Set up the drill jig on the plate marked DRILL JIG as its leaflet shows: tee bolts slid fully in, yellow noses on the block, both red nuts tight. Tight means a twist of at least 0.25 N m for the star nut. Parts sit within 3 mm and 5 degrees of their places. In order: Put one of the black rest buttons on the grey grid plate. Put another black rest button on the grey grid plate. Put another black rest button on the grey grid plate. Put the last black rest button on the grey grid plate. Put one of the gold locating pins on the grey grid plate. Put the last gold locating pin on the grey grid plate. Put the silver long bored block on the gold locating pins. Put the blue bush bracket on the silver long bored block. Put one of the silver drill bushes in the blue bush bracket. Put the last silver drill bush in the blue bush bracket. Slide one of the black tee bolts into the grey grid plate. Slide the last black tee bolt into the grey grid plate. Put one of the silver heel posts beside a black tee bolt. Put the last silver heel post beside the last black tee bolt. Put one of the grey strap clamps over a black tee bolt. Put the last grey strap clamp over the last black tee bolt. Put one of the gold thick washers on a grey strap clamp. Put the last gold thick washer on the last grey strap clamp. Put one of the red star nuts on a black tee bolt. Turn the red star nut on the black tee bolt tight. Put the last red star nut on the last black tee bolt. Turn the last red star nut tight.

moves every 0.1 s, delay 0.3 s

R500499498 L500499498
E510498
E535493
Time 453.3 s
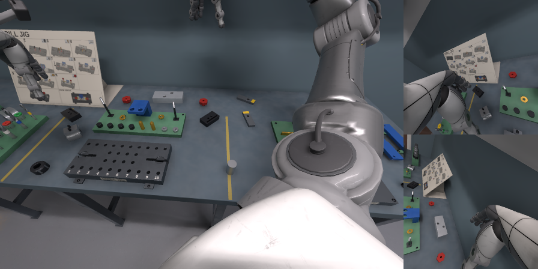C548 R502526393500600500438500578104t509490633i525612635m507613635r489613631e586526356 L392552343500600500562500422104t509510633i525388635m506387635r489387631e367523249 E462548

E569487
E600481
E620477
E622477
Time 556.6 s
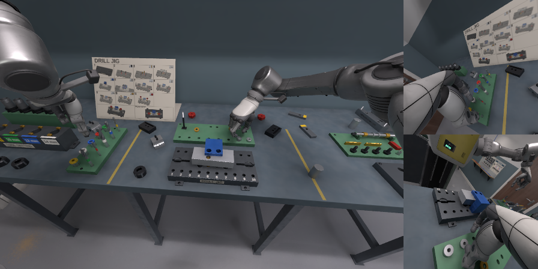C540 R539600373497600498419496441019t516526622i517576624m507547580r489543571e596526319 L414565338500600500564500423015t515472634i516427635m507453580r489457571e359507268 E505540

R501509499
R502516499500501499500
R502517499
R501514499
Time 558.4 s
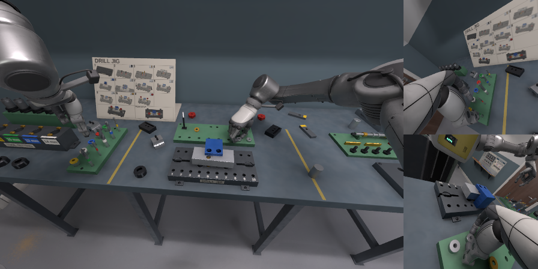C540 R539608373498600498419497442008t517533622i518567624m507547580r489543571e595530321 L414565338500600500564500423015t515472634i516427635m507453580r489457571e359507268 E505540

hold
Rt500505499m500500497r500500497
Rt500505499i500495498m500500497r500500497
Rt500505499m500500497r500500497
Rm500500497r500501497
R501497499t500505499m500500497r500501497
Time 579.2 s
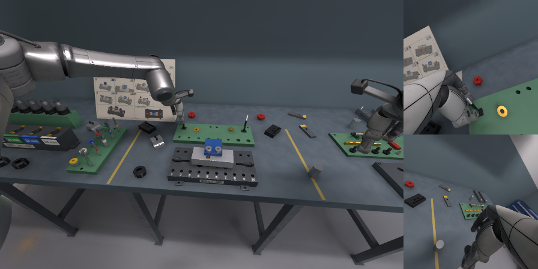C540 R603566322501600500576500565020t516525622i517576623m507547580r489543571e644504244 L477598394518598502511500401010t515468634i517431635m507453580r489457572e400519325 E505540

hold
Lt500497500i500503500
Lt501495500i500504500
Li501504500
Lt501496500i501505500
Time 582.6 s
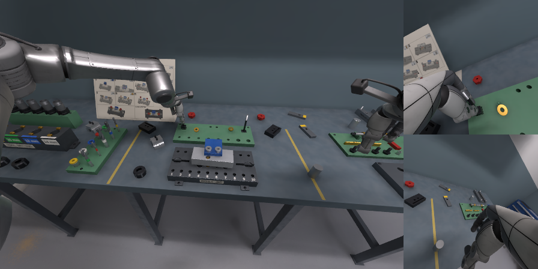C540 R603566322501600500576500565020t516525622i517576623m507547580r489543571e644504244 L477596391518598502510500401000t517461634i517441636m507452569r489454561e398517323 E505540

L484492449498505492500
L485493449498505493500
L485496449498505493500
L485501449498505492500
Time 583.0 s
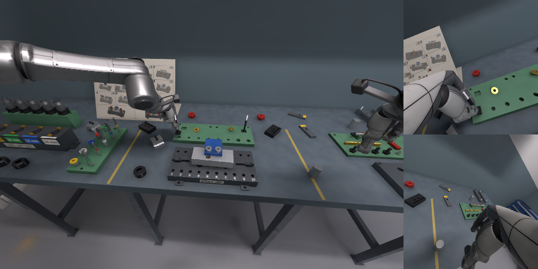C540 R603566322501600500576500565020t516525622i517576623m507547580r489543571e644505244 L472592375527596500505499400000t517461634i517441636m507452569r489454561e387515315 E505540

L486512452497505492500
L488522458497505493500e478510476
L492527472498504494500
L496526486
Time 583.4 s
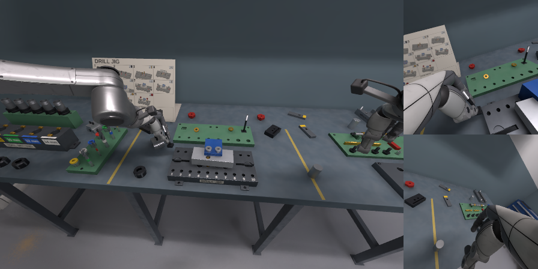C540 R603566322501600500576500565020t516525622i517576623m507547580r489543571e644504244 L466593352538592496497497400000t517461634i517441636m507452569r489454561e369517298 E505540

L498517495499501498500
hold
hold
hold
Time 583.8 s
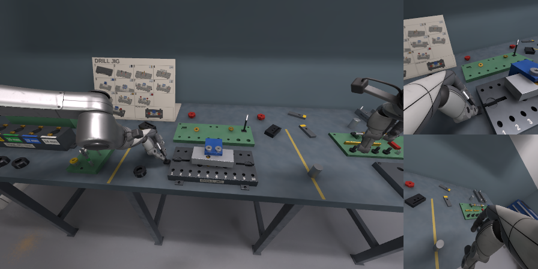C540 R603565322501600500576500565020t516525622i517576623m507547580r489543571e644504244 L464602344543590493493495400000t517461634i517441636m507452569r489454561e366521295 E505540

R500499499 L501498498501496500500
L503498498502492499500
L504497498502494499500
L504497498
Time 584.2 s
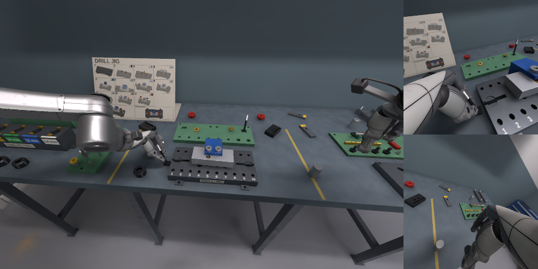C540 R603565322501600500576500565020t516525622i517576623m507547580r489543571e644504244 L464602344544590494495495400000t517461634i517441636m507452569r489454561e366521295 E505540

L503499499
L501501500
L500501501
L501500500
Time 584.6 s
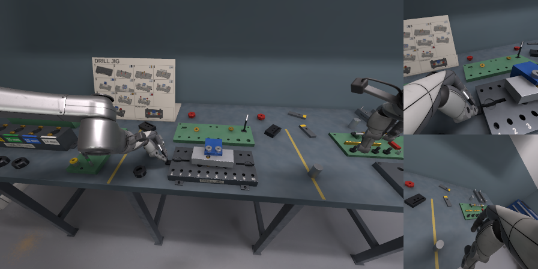C540 R603565322501600500576500565020t516525622i517576623m507547580r489543571e644504244 L466602344545589498501497400000t517461634i517441636m507452569r489454561e366522296 E505540

L503499499501500504500
L504498498502500508500
L506497498503498509500
L507497497502496509500
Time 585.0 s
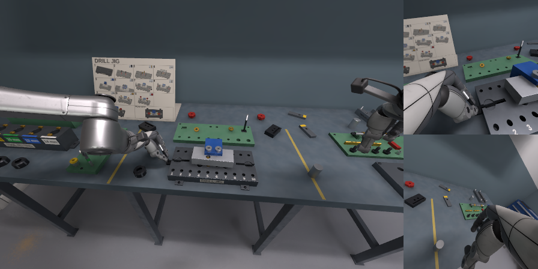C540 R603565322501600500576500565020t516525622i517576623m507547580r489543571e645504244 L466602344543590498501497400000t517461634i517441636m507452569r489454561e368522298 E505540

L507497496501494508500
L507498496502493506500
L506499497502493503500
L505499497501494501500
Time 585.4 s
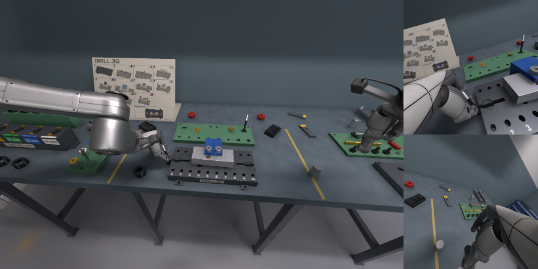C540 R603565322501600500576500565020t516525622i517576623m507547580r489543571e644504244 L468601343531595502506500400000t517461634i517441636m507452569r489454561e374520305 E505540

L503499497500496500500
hold
hold
hold
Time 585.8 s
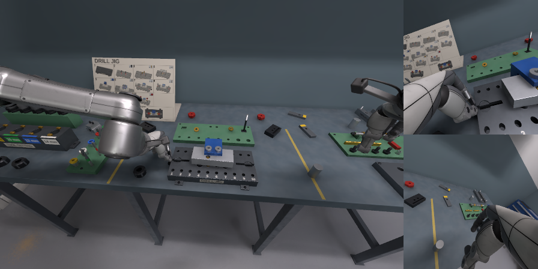C540 R603565322501600500576500565020t516525622i517576623m507547580r489543571e644504244 L470601343529596506514502401000t517461634i517441636m507452569r489454561e379520310 E505540

L501499499501499500500
L503499499502498500500
L503499499502499498500
L502499498501500496500
L500500498501500494500e493502495
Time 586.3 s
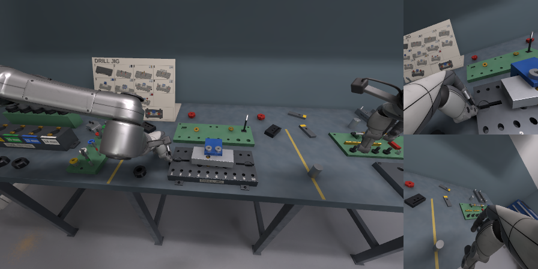C540 R603565322501600500576500565020t516525622i517576623m507547580r489543571e644504244 L470601343528596507515503401000t517461634i517441636m507452569r489454561e380520311 E505540

L500500498501500494500
L501500499501500494500
L501500499501501495500
L502500499501501495500
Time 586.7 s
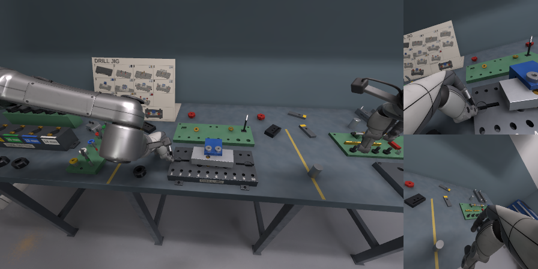C540 R603565322501600500576500565020t516525622i517576623m507547580r489543571e644504244 L472601343534594509516504401000t517461634i517441636m507452569r489454561e379521310 E505540

L502500499501500495500
L503499499501500495500
L503499498501500496500
L504500498
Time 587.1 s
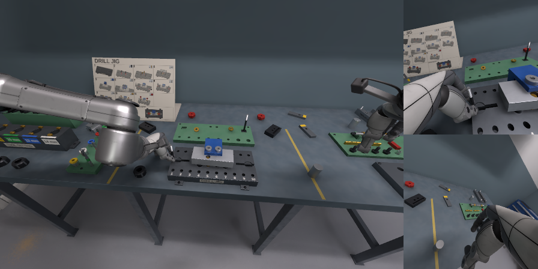C540 R603565322501600500576500565020t516525622i517576623m507547580r489543571e644504244 L473601343541591510516504401000t517461634i517441636m507452569r489454561e376523309 E505540

L506500498500500498500
L508499499
L509499499
L512499498
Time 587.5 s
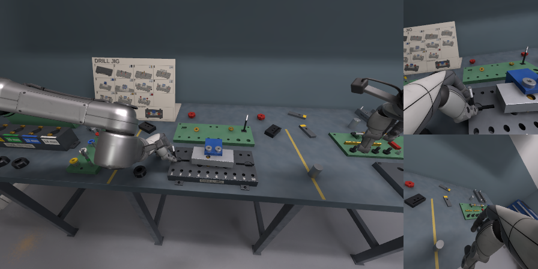C540 R603565322501600500576500565020t516525622i517576623m507547580r489543571e644504244 L475601342545589511516504401000t517461634i517441636m507452569r489454561e376524309 E505540

L513499498
L514500498
L513500498
L511499498
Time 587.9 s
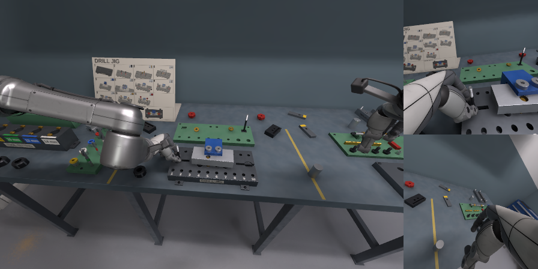C540 R603565322501600500576500565020t516525622i517576623m507547580r489543571e644504244 L479601342546588511516504401000t517461634i517441636m507452569r489454561e379525312 E505540

L508499498
L506499498
L504499499
hold
